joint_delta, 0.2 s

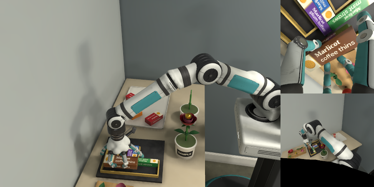R joints -24 55 66 1 60 -72, 676 282 84, -2 0 -100, -10 99 0, 53, tips 0 -35 147, 96 -31 142, 20 27 147, -20 27 146, -95 -31 142. Torso joints 677. Base. Camera 386 1023 1001, 20 -80 -57, -97 -22 -3

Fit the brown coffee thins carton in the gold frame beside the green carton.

R500512493499499500486t500505498i500500500m499496499r501495499l500500500
